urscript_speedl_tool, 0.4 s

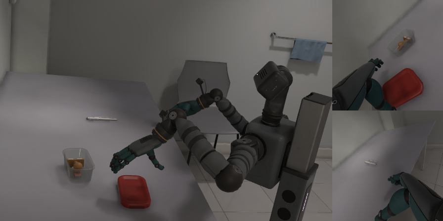R 133 712 1866, -57 57 -59, -55 26 79, 96, tips 15 -12 123, 21 106 124, 4 106 125, -13 107 122, -28 104 102. L 5 695 1307, 1 100 -2, 98 -1 21, 96, tips 15 35 108, 21 -129 108, 4 -125 110, -15 -121 110, -32 -117 92. Camera 1535, 5 34 94, 99 -15 0

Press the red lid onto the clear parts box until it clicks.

speedl(in_tool([0.000, 0.000, 0.000, 0.00, 0.00, 0.00]), a=5) # right
rq_move(0) # right
set_thumb([0.000, 0.000, 0.000]) # right
set_index([0.000, 0.000, 0.000]) # right
set_middle([0.000, 0.000, 0.000]) # right
set_ring([0.000, 0.000, 0.000]) # right
set_little([0.000, 0.000, 0.000]) # right
speedl(in_tool([-0.001, 0.000, 0.019, 0.00, 0.00, 0.00]), a=5) # left
rq_move(0) # left
set_thumb([-0.001, -0.031, 0.026]) # left
set_index([0.000, 0.031, 0.025]) # left
set_middle([-0.001, 0.024, 0.021]) # left
set_ring([0.000, 0.015, 0.016]) # left
set_little([0.009, 0.017, 0.016]) # left
